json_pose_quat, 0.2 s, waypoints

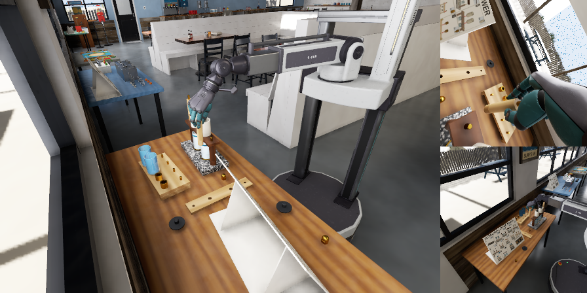R 705 -265 262, 6 -27 -96, 98 20 0, 17, tips 15 31 121, 23 63 123, 6 63 122, -8 29 64, -17 31 56. Base. Camera 1251 397 683, -60 -60 -53, -69 72 -4
{"arm": {"position": [0.705, -0.265, 0.262], "rotation": [0.108, 0.627, 0.767, -0.086], "gripper": 0.017, "thumb": [0.015, 0.031, 0.121], "index": [0.023, 0.063, 0.123], "middle": [0.006, 0.063, 0.122], "ring": [-0.008, 0.029, 0.064], "little": [-0.017, 0.031, 0.056]}, "base": [0.000, 0.000, 0.000]}

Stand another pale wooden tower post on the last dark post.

{"arm": {"position": [0.663, -0.262, 0.286], "rotation": [0.109, 0.582, 0.801, -0.081], "gripper": 0.002, "thumb": [0.016, 0.042, 0.117], "index": [0.022, 0.055, 0.121], "middle": [0.006, 0.058, 0.120], "ring": [-0.009, 0.030, 0.063], "little": [-0.016, 0.031, 0.057]}}
